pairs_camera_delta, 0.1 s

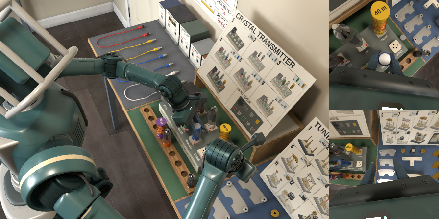R 220 158 926, 42 27 87, 64 59 -50, 48. L 121 74 1188, 48 72 50, -43 69 -58, 29. Base. Camera 1080, 0 -65 -76

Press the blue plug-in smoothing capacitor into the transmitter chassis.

R: position x=+1 y=+0 z=+0 rotation rx=+0.0 ry=+0.0 rz=+0.0 | L: position x=+0 y=+6 z=+7 rotation rx=+0.0 ry=-0.3 rz=+0.2 grip=-28 | base forward=+0 left=+0 turn_left=+0.0
